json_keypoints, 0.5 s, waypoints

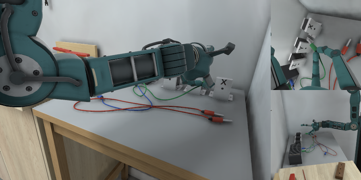R 473 -196 84, 70 -24 -68, -67 11 -73, 74, tips 0 -116 131, 10 6 152, -7 4 149. Base. Camera -91 -218 271, 84 38 -39, 42 -91 1
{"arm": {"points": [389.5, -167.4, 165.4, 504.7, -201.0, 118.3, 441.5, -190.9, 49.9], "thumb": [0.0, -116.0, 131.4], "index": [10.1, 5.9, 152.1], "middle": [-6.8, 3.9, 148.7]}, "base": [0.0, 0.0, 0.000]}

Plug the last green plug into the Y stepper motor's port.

{"arm": {"points": [405.5, -147.4, 143.5, 513.8, -158.1, 79.1, 453.7, -164.1, 27.8], "thumb": [0.0, -116.3, 130.8], "index": [3.8, 2.5, 148.9], "middle": [-1.0, 0.5, 144.4]}, "base": [-0.3, 0.0, 0.000]}
